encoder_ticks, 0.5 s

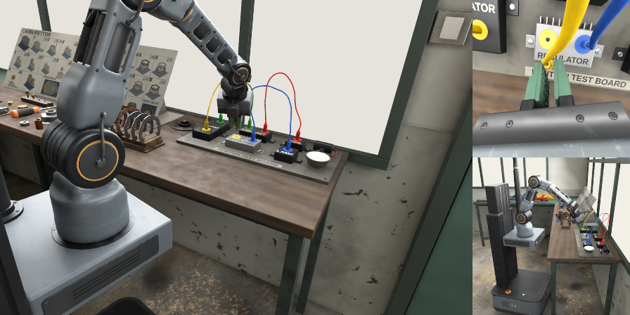R joints 2 16 111 23 32 -49, 543 20 109, 39 19 -90, 49 -87 2, 11. Torso joints 380. Base. Camera -188 -544 425, 72 54 -43, 63 -78 7
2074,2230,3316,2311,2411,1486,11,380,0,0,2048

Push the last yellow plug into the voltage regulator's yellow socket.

2074,2263,3338,2592,2312,1252,0,380,0,0,2048
